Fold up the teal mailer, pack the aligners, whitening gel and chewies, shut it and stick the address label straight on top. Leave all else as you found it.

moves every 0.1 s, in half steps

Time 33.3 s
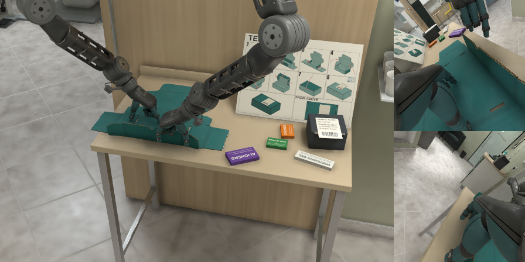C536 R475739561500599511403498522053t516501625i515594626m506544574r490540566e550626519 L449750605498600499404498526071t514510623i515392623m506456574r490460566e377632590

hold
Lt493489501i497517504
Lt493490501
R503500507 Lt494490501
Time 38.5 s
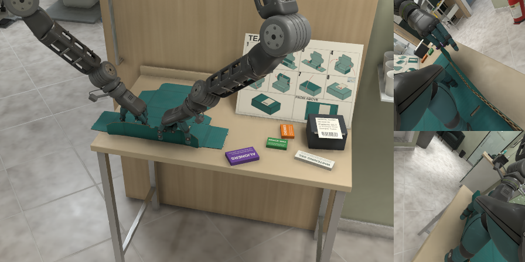C536 R477739565500599511403498523053t516501625i515594626m506544574r490540566e551627521 L441747595506598521410497543068t515511623i514399625m506456574r490460566e367625589

L493520485502502499500
L499520494
L499522498i500499500e508514527
L498522501e510514522
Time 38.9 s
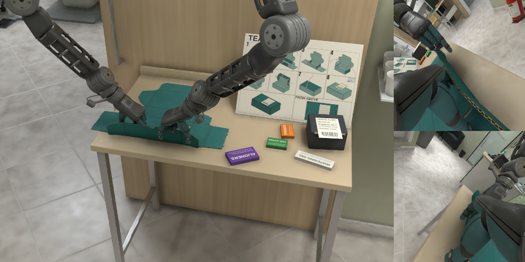C536 R476739565500599511403498523053t516501625i515594626m506544574r490540566e551627521 L440750593508597521410498544073t515513623i512394623m506456574r490460566e367627595

Rt500498500 L501522502i503501501
R507500501500498500500t500503500i500495500m500500499r500500499 Li505501501
R509500505500494500500t500502500i500498500m500500499r501500500
R514500511500486500500t500507501i500493501r500500499e520506524 Li506501501
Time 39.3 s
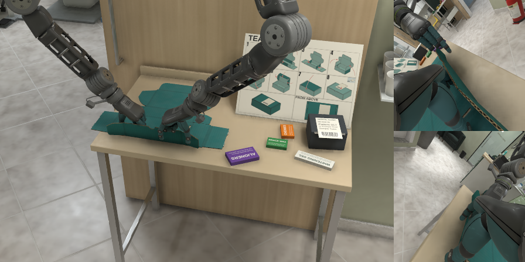C536 R477739565500599511402498521050t516502625i515591626m506544574r490540565e553627522 L440750593509597521410499544073t514513623i512394623m506456574r490460566e366628598

R516500515500478500500t500501500i500499500m500500501r500500501e530510537 Lt502498501i507501502
R521500517502470499500t499503500i500495500m500499500r500501500e540512550
R522502514504466500500t500498499i500501498m500500501r500500501e543510557 L499522503i507501502
R519500513507460501500t499500500i500498500m500500499e541508563 Li507501501
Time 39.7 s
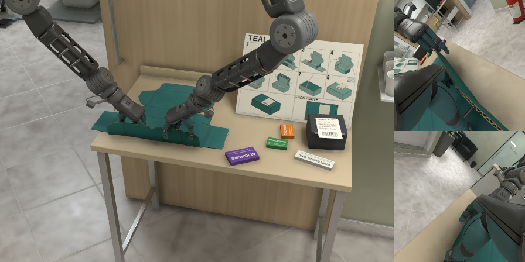C536 R480739569498599513400497502044t516506625i515587625m506543574r490541566e560629531 L441750593509597521410499543073t515513623i513394623m506456574r490460566e366628599

R516500515511456504500t499507500i500492499m500500497r500500498e539508566 Lt502497501i508502501
R511500515511456506500t500514499i501485498r500500497
R507500516510456508500t499514499i501486497m500500497r500500497
R500500515510458513500t499514499i501489496m500500497r500500497
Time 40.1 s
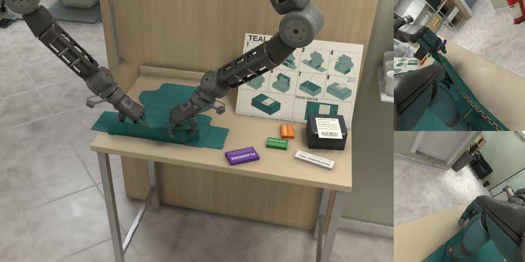C536 R482740572489598518405495470029t518515625i516573623m506543571r490540563e567630545 L441750593509597520410499543074t515513623i514393623m506456574r490460566e366628599

R494502516507462516500t498506499i500498497m500500497r500500497 Li508503502
R489504514506468517500t498512498i500494497m500500497r500500497 Lt501496501i508504502
R484506514503474516500m500500497r500501497
R483508510502480514500t499510499i501495498m500500497r500501497
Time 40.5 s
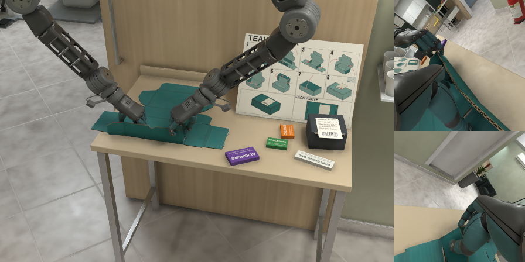C536 R480740575474595519415487448015t517525623i516566619m506543567r490541560e567632555 L441750593509597520410499543074t516514622i515393623m506456574r490460566e366628600

R482510508501486513500t500509498i501495498m500500497r500501497 Li507506502
R480510509502492510500m500500497 Lt500495502i507507503
R480510509501496508500i500498499m500501498r500501498 Li507509503
R482508508502498505500t499502499 Lt500494502i507511504
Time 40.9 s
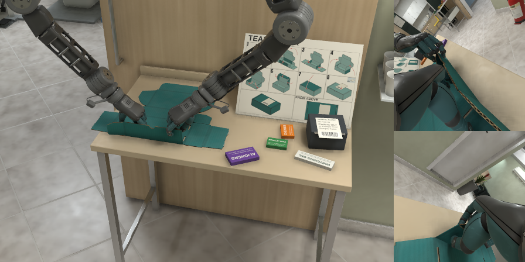C536 R476742576466592518421482442007t517531622i517562618m506544563r490542556e563635557 L441750593509598520410500543073t516514623i515394623m506456574r490460566e366628600

R485506507502500505500m500501499r500501499 Lt499494502i506512504
R485504505502502504500t501503498i501496496 Li506513504
R486502504502504504500t502504490i502492483 Li506514504
R486500504500506504500t501504480i501494486 Lt499493502
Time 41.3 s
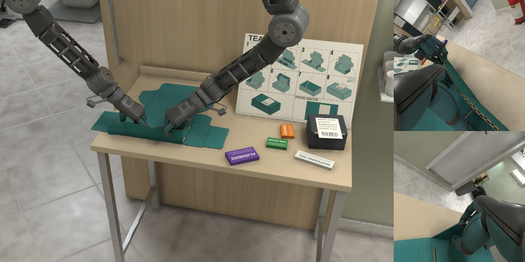C536 R473743577463591519421480442005t518533619i518560612m506545563r490543556e560636557 L441750593509598520410500543072t516513623i516395624m506456574r490460566e366628600

R490500502498508505500t501504481
R492498501497510503500t501503488i500499499
R487498499497514503500t501501490i500499499
R484498498496518502500t501501498i500499500
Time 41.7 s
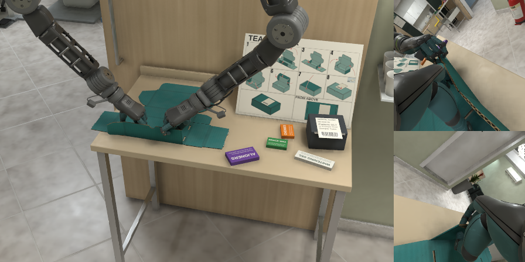C536 R472743577462590520419477447003t515535607i518561606m506545562r490543556e559636554 L441750593509598520410500543071t515512623i516396624m506456574r490460566e366628600

R486498498498522501500t502498503i499504500
R485500496500524500500t503495500i499508501m500499504r500499503
R489500494500524500500t503493500i499510502m500499506r500499505 Lt500495501
R493500494500520500500t502501497i500503502m500499511r500498510 Li505512503
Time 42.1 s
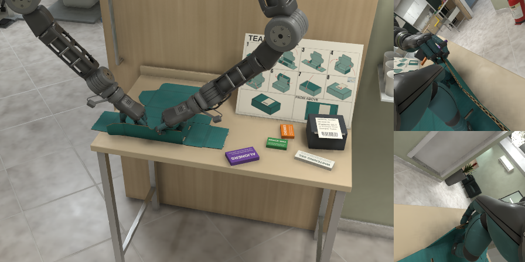C536 R470743577465590525412477460012t517529608i517568607m506544566r490542558e558636549 L441750593509598520410500543070t515511623i516396624m506456574r490460566e366628600

R496500495500516500500t501508497i500495500m500500507r500498507
R498500496500510500500t501512496i501491498m500500501r500500501 Lt501495501
R498500496t502513495i501490497m500500497r500500497
R499500498500500500500t504514494i502490496m500500497
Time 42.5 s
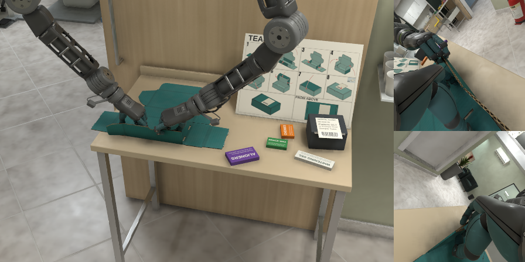C536 R470743577467590528409477466011t514530608i518567608m506544571r490541563e557636545 L441750593510598520410500543070t514511623i516396624m506456574r490460566e366628600

R499500498500496500500t503509496i501493497r500500499 Lt501496500
R502500499500490500500t502503499i500498499m500500501r500500501
R504500500498482501500t500499500i499502500 Li504513503
R507498501497476499500t500496501i499504500 Lt502496501
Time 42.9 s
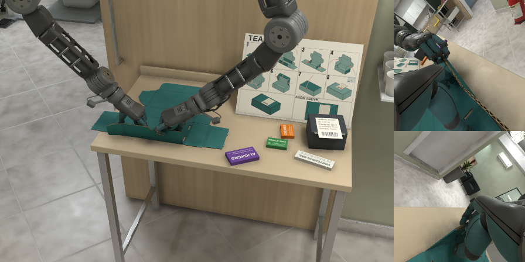C536 R470743577465590525412477459009t515531607i518566608m506544570r490541563e557636548 L441750593509597520410500543070t514511622i515396624m506456574r490460566e366628599

R511500504499472498500t500499500i500501500m500500501e513504544
R512500503500472500500t500498500i500502500e511502543
R512500503500474500500t500495500i500505500 Lt503496502
R513500501501480497500t501492501i499507500m500500502r500500502
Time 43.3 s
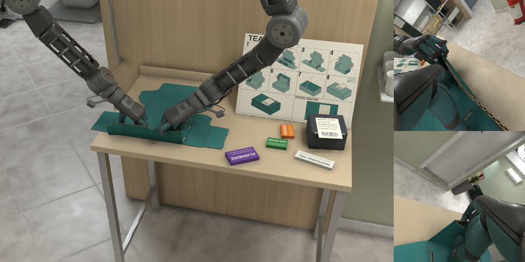C536 R472743577461590518421477443015t514527608i517571608m506544571r490541563e559636557 L441750593509597520410500543070t514512622i515397624m506456574r490460566e366628599

R513500501500486496500t502493500i499505500 Lt504496501
R514500496499492494500t501490499i499504500m500500502r500500502
R513498499499496494500t501491498 Li506512503
R515496495499498492500t500492503i499506504m500500501r500500501
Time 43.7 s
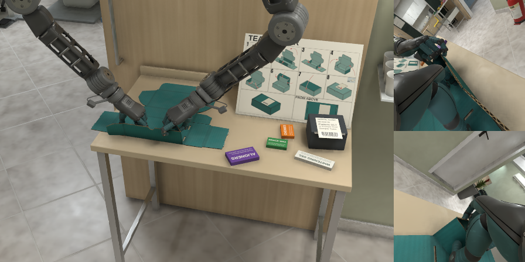C536 R474743577463592516425480437029t516516607i516577608m506543573r490541565e561636559 L441750593509597520410500543070t514511623i515396624m506456574r490460566e366628599

R519492494499498492500t500497503 Lt504497501
R525488491498496490500t499495508i499507508
R525484487495496489500t499496507
R521476488497498488500
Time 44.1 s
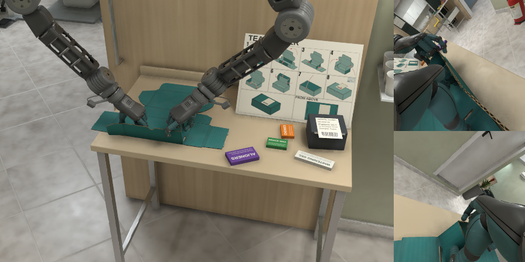C536 R479741575470594513425485436040t515509615i515585616m506543574r490541566e566634560 L441750593510597520410500543070t514512622i515397624m506456574r490460566e366628599

R517470488498498486500i500500501 Lt505497501
R509464491499498483500
R508462499498498481500t500503496i500497496
R515468513497510484500t500504499i500497500
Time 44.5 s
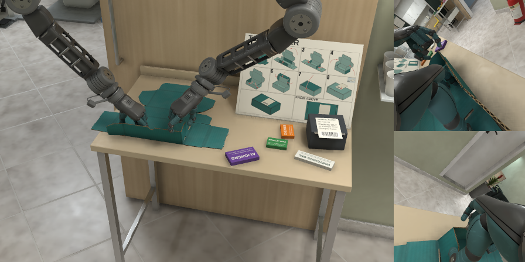C536 R482734574481597512424493435040t515509616i515584616m506543574r490541566e571630560 L442750593510597520410500543070t515511623i515396624m506456574r490460566e366628599

R525478531494526487500t501508498i501492499m500500498r500500498
R540492554489546494500t501504494i501496494m500500501r500500501
R552502575487562499500t500504499i500496498m500500499r500500499
R563508590486574502500t500497498i500502495m500500501r500500501
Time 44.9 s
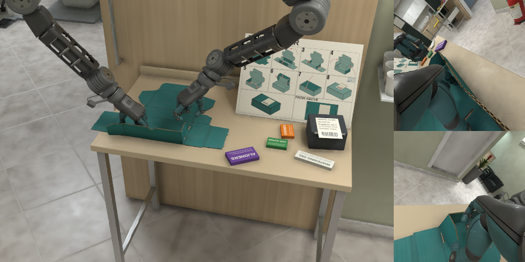C536 R490731585489599509408494461030t516516611i516578612m506543574r490540566e575627558 L442750593510597520410500543070t515511623i515396624m506456574r490460566e366628599

R562512593485578505500t500501496i500499496
R560522589486574504500
R554532581488566503500i500497498
R539552557492548501500i500499499
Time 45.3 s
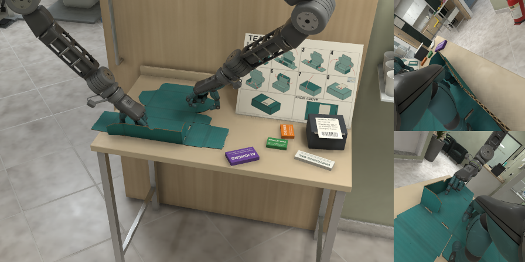C536 R502735604490599504401490514028t516517607i516576608m506543574r490541566e576627556 L442750593510597520410500544070t515511623i515396624m506456574r490460566e366628599

R524572533496530500500t501505499i501495499m500500498r500500498
R508570514498514501500t501502499i500499500m500500501r500499500
R503552501m500500501r500500501
R503528497t500499500 Lt505497500
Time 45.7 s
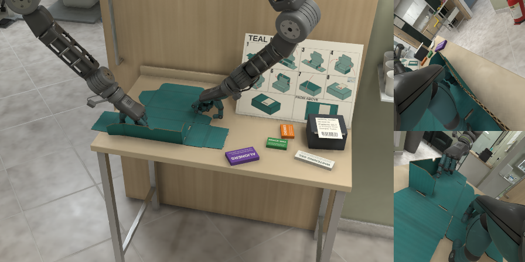C536 R505749608489599503405489528024t516519606i516574607m506543574r490540566e566633557 L442750593510597520410500543070t515511623i515396624m506456574r490460566e366628599

Ri500501500
hold
R499500498 Lt504497501i505513504
hold
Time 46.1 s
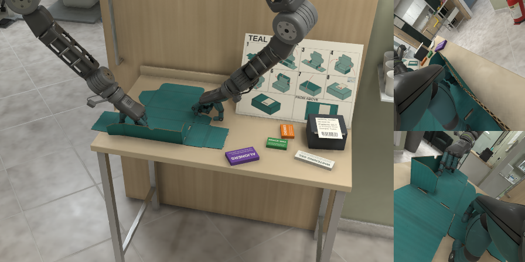C536 R505750608490599503404489527026t516519607i516575607m506543574r490540566e565634557 L441750593509597520410500544070t515511622i515396624m506456574r490460566e366628599

Lt505497501
Lt504497500i505512503
hold
hold
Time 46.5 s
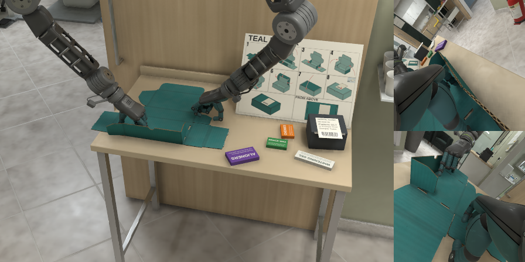C536 R505750608490599503404489527026t516519607i516575607m506543574r490540566e565634557 L441750593509597520410500543070t515511622i515396624m506456574r490460566e366628599

Lt504497501
hold
hold
hold
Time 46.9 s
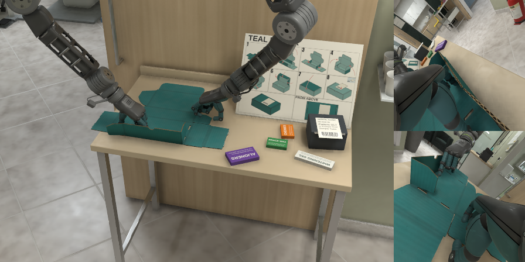C536 R505750608490599503404489527026t516519607i516575607m506543574r490540566e565634557 L441750593509597520410500543070t515512622i515397624m506456574r490460566e366628599

R502504499
R501508502
R500514504
R500518504
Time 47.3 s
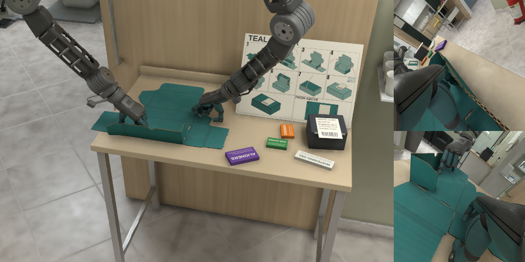C536 R505752609490599503404489527026t516519607i516575607m506543574r490540566e563635558 L441750593509597520410500543070t515511622i515396624m506456574r490460566e366628599

R494516507500498500500
R492512506
R485508507
R480508505
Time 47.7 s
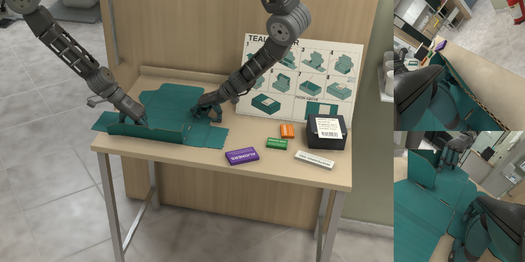C536 R503753610490600503404490527025t517519606i516575607m506543574r490540566e561636560 L442750593509597520410500543070t515511622i515397624m506456574r490460566e366628599

R476508504
R479508503e488506512
R477506504501498506500
R479502503503500512500 L490526502
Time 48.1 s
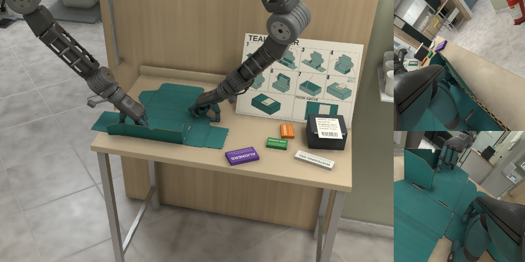C536 R502753611491600503404490527028t517517607i516575607m506543574r490540566e561636562 L442750593510597520410500544069t516512622i515398625m506456574r490460566e366628600

R482498499505500520500
R484494498506498528500t498502499
R487488499509498535500t499503499
R487484499511500539500t499504499
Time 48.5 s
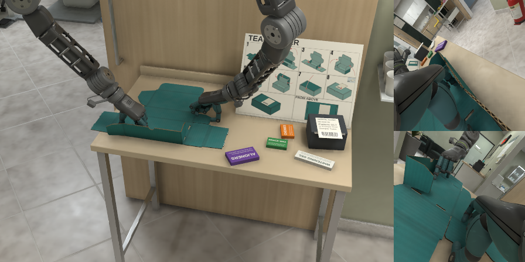C536 R502751611473596508408472525029t516516607i516575607m506543574r490540566e557638558 L442750593510597520410500543069t516511622i515398625m506456574r490460566e366628599

R488480499511500539500
R485476500509500535500t500505498
R483472501506500528500
R479470503505500522500t501506498
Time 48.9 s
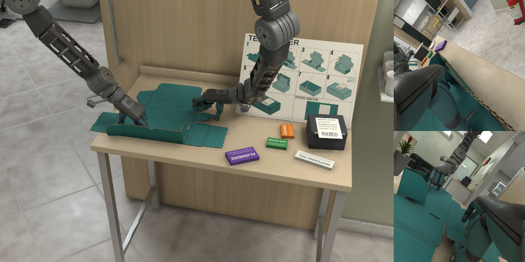C536 R501746612453588513416452524027t514518606i516575607m506543574r490540566e553639558 L441750593509598520410500543070t518512622i515398625m506456574r490460566e366628599

R476472500504498514500
R470474502501498508500t502504499
R467476504t503503499 Lt500496501
R463480506500500504500t503502500
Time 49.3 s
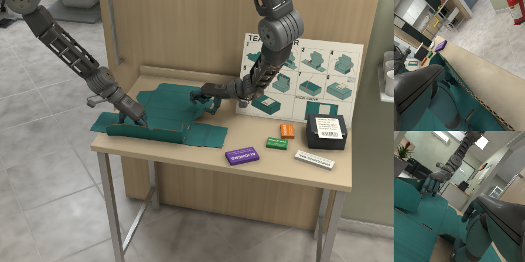C536 R498740613450585514418448523022t515522605i516575607m506543574r490540566e555638555 L441750592509598520410500543070t518512622i515398625m506456574r490460566e366628599

R460488505t503500501e497502499
R459494506501502502500e493504503 Lt500496501
R459502507501504502500t503497502e484508503 Lt499496501
R459508507499508503500t503494503e476510500 Lt499496500
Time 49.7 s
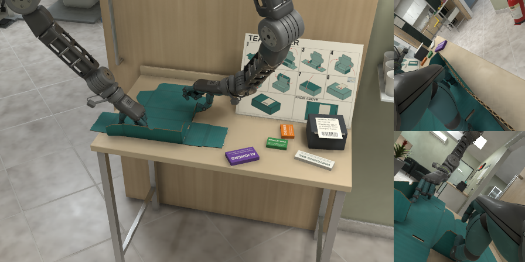C536 R491738614450585515418448524021t517523605i516575607m506543574r490540566e555638554 L441750592509598520410500543070t518512622i515398625m506456574r490460566e366628599

R463510506499512503500t502491504
R468502512502516505500t501495502
R474502510503520507500t500496501
R474504510503524507500t499498500
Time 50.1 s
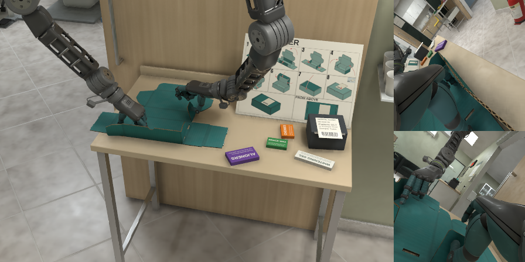C536 R484739617449583522424444534028t518516607i516575607m506543574r490540566e548640553 L441750592509598520410500543070t517511622i515397624m506456574r490460566e366628598

R477510508503524507500t498499500
R478514510504524505500t499501500
R483516510503522503500t499501500
R484518507500520500500t499502499 Lt499497501
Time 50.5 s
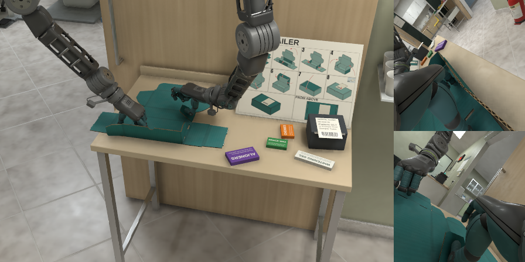C536 R479741619450580533433441544028t517517607i516575607m506543574r490540566e539642551 L441750592509598520410500543070t517511622i515397624m506456574r490460566e366628598

R487520506498516496500
R489520505498510495500
R491518504495506494500t500501500
R495518502495502494500 Lt498496501
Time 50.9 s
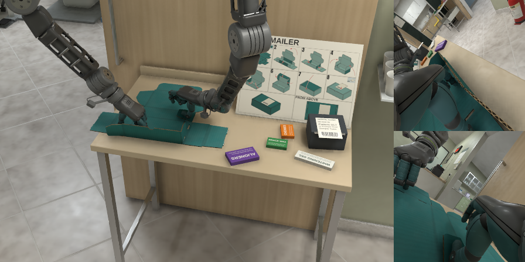C536 R477745620456583534434444551026t516518606i516575607m506543574r490540566e533643551 L441750592509598520410500543069t517511622i515398625m506456574r490460566e366628598

R495514502496500495500
R497510503498500495500
R496508502
hold
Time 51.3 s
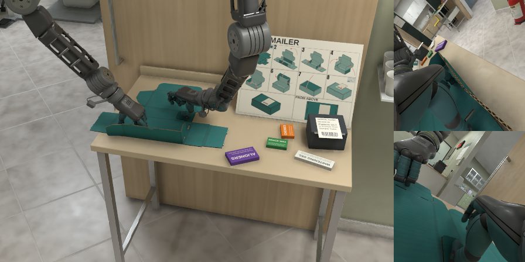C536 R477747620459586532432448552026t516518607i516575607m506543574r490540566e533643551 L441750592509598520410500543069t517511622i515398625m506456574r490460566e366628598

Lt498496500i506511503
R498506501t500501499
hold
hold
Rt502500500 Lt497496501
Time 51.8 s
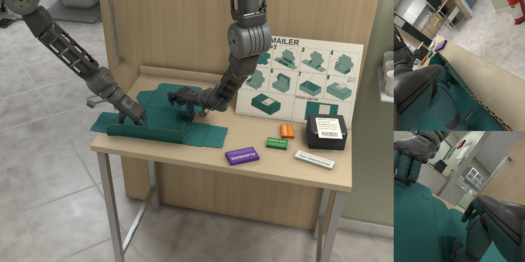C536 R477747620460586531432449552025t516519606i516575607m506543574r490540566e533643551 L441750592509598520410500543069t517511622i515397624m506456574r490460566e366628598

hold
hold
R497504499
R499500498502500505500
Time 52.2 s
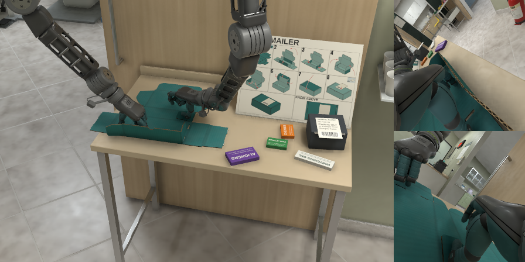C536 R477747620460586532432449552026t517519606i516575607m506543574r490540566e533643551 L441750592509598520410500543068t515511622i515398625m506456574r490460566e366628599

R501492497503500507500
R505482498505498506500
R513476494505494506500e526494490 Li506511503
R519472494502488504500e543490489
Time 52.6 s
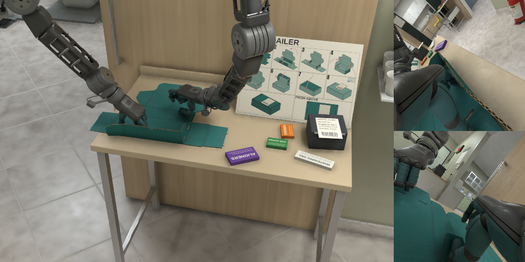C536 R478743620455583532432445549026t518519606i516575607m506543574r490540566e535642549 L441750592509598520410500543068t515510623i515398625m506456574r490460566e366628598

R525470493500484500500e553488491
R528470489497478493500t499500500 Lt500498500i507511503
R532474488493474485500
R536480488489472481500
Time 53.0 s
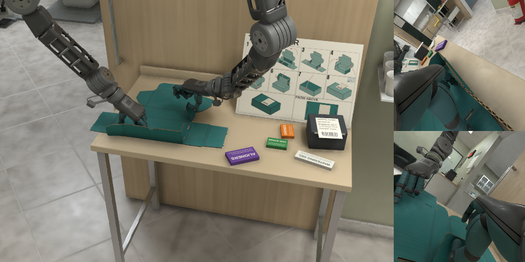C536 R484737617457588522421452539025t517519606i516575607m506543574r490540566e549639548 L441750593509598520410500543068t515510622i516398625m506456574r490460566e366628598

R538482483487472477500
R543484469488474474500 Li506511503
R547486453490478474500
R553490428490486474500e578452498
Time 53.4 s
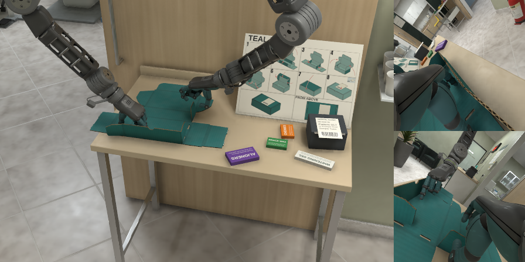C536 R494734609472596509408471527025t517519606i516575607m506543574r490540566e566632552 L441750593509598520410500543068t516510622i516398625m506456574r490460566e366628598

R558496410491494475500e569450482
R562512404493498479500e547458468
R563530412494498483500e521474464
R569552429496500486500e495494465
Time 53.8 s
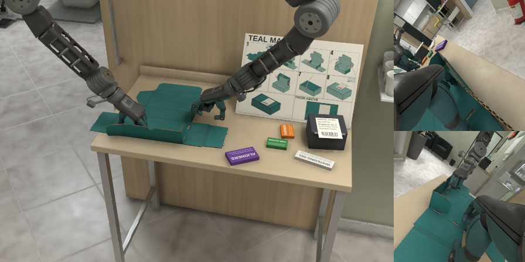C536 R507738590486599503404486526025t517519606i516575607m506543574r490540566e576624546 L441750593509598520410500543068t516510622i516398625m506456574r490460566e366628599

R568566447498500490500e476510471
R552560464e470518483
R536542477499500498500
R519522489 Li505511503
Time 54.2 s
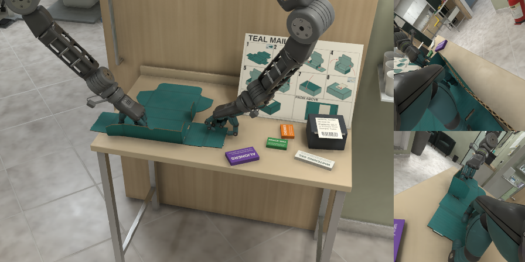C536 R517749583489599503404489527025t517519606i516575607m506543574r490540566e571626542 L441750593509598520410500543068t516510622i516398625m506456574r490460566e366628599

hold
Lt500498501
hold
hold
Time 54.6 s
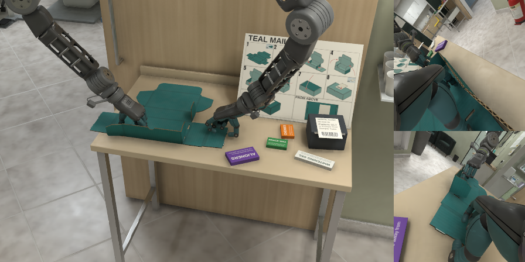C536 R517750583490599503404489527025t517519606i516575607m506543574r490540566e571627542 L441750592509598520410500543068t515511623i515399625m506456574r490460566e366628599

hold
R502500499
R503500497
hold
Lt501498500
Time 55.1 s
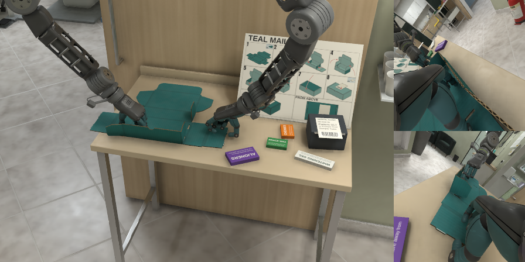C536 R517750583490599503404489527025t517519606i516575607m506543574r490540566e571627542 L441750592509598520410500543068t516510623i515398625m506456574r490460566e366628599

hold
Lt501497500
hold
hold
Lt502497501
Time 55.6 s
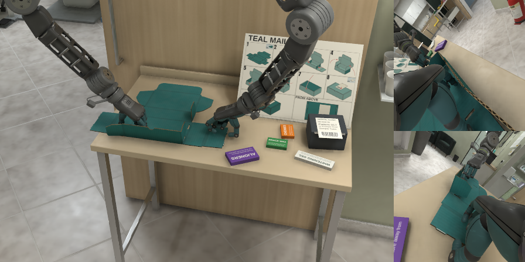C536 R517750583490599503404489527025t517519606i516575607m506543574r490540566e571627542 L441750593509597520410499543068t516510622i515398625m506456574r490460566e366628598

hold
hold
hold
hold
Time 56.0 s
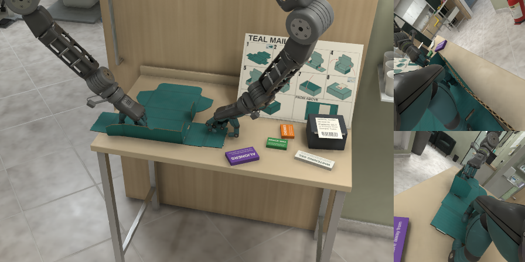C536 R517750583490599503404489527025t517519606i516575607m506543574r490540566e571627542 L441750593509597520410500543068t516510623i515398625m506456574r490460566e366628598

hold
hold
R500502500
R501508502500498500500
R500514504
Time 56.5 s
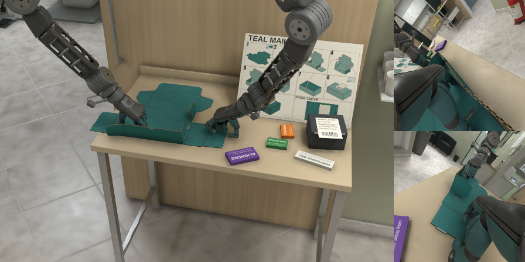C536 R517751583490599503404489526025t517519606i516575607m506543574r490540566e570627542 L441750593509597520410499543068t516510623i515398625m506456574r490460566e366628598

R498516505500498500500 Lt503498500
R495516504499498498500
R492512506499498498500 Li505510502
R485508507500498500500
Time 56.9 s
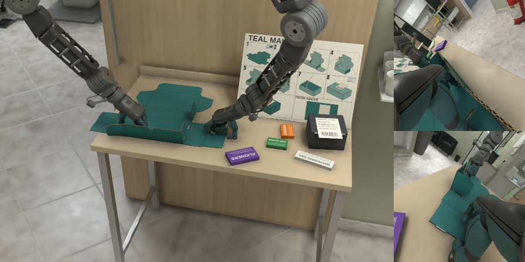C536 R516753584490600502404490525025t517519606i516575607m506543574r490540566e568629544 L441750593509597520410500543068t516510622i515398625m506456574r490460566e366628598

R480506505
R478506505t499499501 Li505511503
R479506503
R479504503501498506500
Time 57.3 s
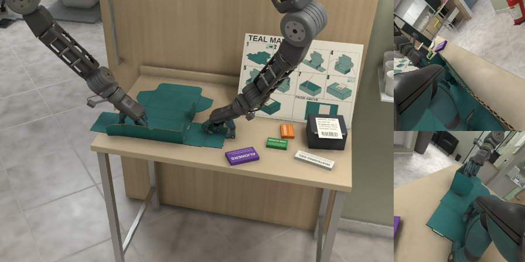C536 R514753585491600502403491524028t517517607i516575607m506543574r490540566e568630545 L442750592510598520410500544068t516511622i516399625m506456574r490460566e366628599

R481500502504500514500
R484496503505500522500t499502500
R487490499507500530500t498503499
R489486500508498536500t499504499
